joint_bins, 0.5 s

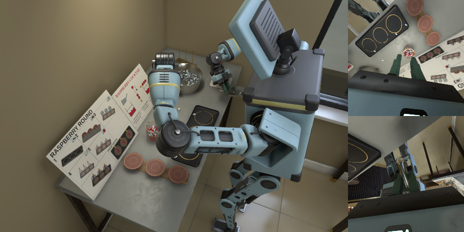R joints 87 64 -94 118 -61 86 73, 249 -244 968, -62 30 -72, -41 -91 -3, 15. L joints 117 39 -83 102 105 -103 20, 438 181 1188, 0 0 -100, 71 70 0, 25. Torso joints 498. Base. Camera 81 900 1970, 27 -62 -74, -91 -42 1

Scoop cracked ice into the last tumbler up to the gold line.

131 96 126 126 104 154 99 0 128 128 128 128 128 128 128 57 128 128 128 128
